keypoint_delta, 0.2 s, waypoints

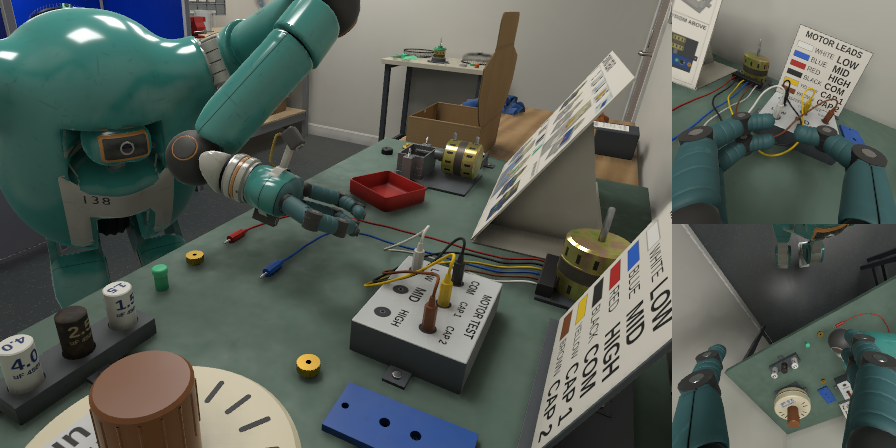R -359 5 575, 0 100 0, 84 0 53, 126, tips 0 -75 146, 12 74 147, -12 74 147. L 41 252 512, 92 22 -33, -27 -26 -93, 18, tips 0 18 130, 12 -17 131, -12 -17 131. Base. Camera 338, 2 44 90, 100 -5 0

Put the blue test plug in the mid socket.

R500500500 L489483506495521502489527492t500500500i500500500m500500500
